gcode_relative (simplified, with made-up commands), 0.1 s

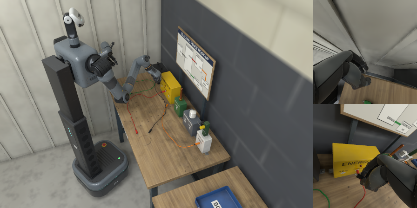R 552 -238 1034, 11 14 -98, 37 -93 -9, 5, tips 16 36 123, 24 58 125, 6 57 124, -13 42 57. L 498 228 1012, 41 -44 -80, 18 -82 54, 23, tips 17 -27 124, 25 -67 125, 6 -67 125, -13 -40 67. Base. Camera -619 -1347 2246, 53 51 -68, 68 -73 -1

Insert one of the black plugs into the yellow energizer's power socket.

T1 G91 G1 X-0.6 Y4.5 Z-9.1 A1.2 B0.5 C-3.8 S0.0
T2 G91 G1 X0.0 Y0.0 Z0.0 A0.0 B0.0 C0.0 S23.3
